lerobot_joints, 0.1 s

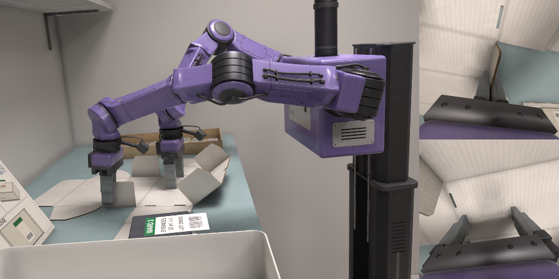R joints 126 5 41 93 -30 -62 86, 489 -33 15, 1 0 -100, 23 97 0, 94. L joints 105 9 51 52 -33 -80 43, 661 110 30, 10 -2 -99, 22 97 0, 7. Torso joints 692. Base. Camera 483 1153 391, -8 -97 -22, -99 10 -7
{"right_j1.pos": 125.6, "right_j2.pos": 5.1, "right_j3.pos": 41.4, "right_j4.pos": 93.1, "right_j5.pos": -30.1, "right_j6.pos": -61.6, "right_j7.pos": 86.5, "right_grip.pos": 100, "left_j1.pos": 105.4, "left_j2.pos": 8.6, "left_j3.pos": 50.7, "left_j4.pos": 51.6, "left_j5.pos": -33.0, "left_j6.pos": -80.0, "left_j7.pos": 42.5, "left_grip.pos": 8, "t1.pos": 692.3, "forward.pos": 0.0, "left.pos": 0.0, "turn_left.pos": 0.0}

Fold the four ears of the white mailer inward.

{"right_j1.pos": 124.1, "right_j2.pos": 4.9, "right_j3.pos": 40.9, "right_j4.pos": 92.9, "right_j5.pos": -31.1, "right_j6.pos": -60.2, "right_j7.pos": 85.8, "right_grip.pos": 100, "left_j1.pos": 105.0, "left_j2.pos": 8.4, "left_j3.pos": 50.7, "left_j4.pos": 50.7, "left_j5.pos": -33.0, "left_j6.pos": -80.3, "left_j7.pos": 42.3, "left_grip.pos": 8, "t1.pos": 691.3, "forward.pos": 0.0, "left.pos": 0.0, "turn_left.pos": 0.0}
